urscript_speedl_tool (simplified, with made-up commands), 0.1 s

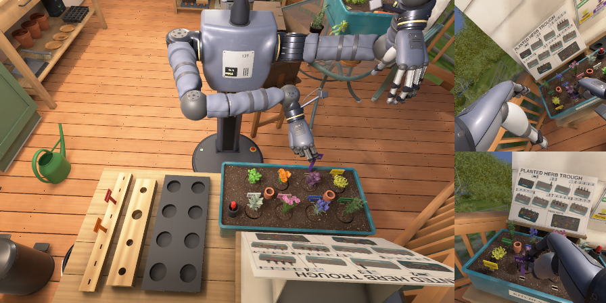R 322 659 454, 50 84 -21, -11 -18 -98, 0, tips 15 40 124, 24 53 126, 6 54 125, -10 43 56, -22 42 51. L 450 407 522, 0 100 0, -4 0 100, 96, tips 15 12 123, 21 -106 124, 4 -106 125, -13 -107 122, -28 -104 102. Base. Camera 1699, 3 82 57, 100 -4 0

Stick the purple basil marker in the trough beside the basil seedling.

right: speedl(in_tool([-0.013, -0.011, 0.027, -0.02, -0.01, 0.04]), a=5)
right: rq_move(255)
right: set_thumb([0.000, 0.000, 0.000])
right: set_index([0.000, 0.000, 0.000])
right: set_middle([0.000, 0.000, 0.000])
right: set_ring([0.000, 0.000, 0.000])
right: set_little([0.000, 0.000, 0.000])
left: speedl(in_tool([0.000, 0.000, 0.000, 0.00, 0.00, 0.00]), a=5)
left: rq_move(0)
left: set_thumb([0.000, 0.000, 0.000])
left: set_index([0.000, 0.000, 0.000])
left: set_middle([0.000, 0.000, 0.000])
left: set_ring([0.000, 0.000, 0.000])
left: set_little([0.000, 0.000, 0.000])
set_base([0.000, 0.000, 0.00])
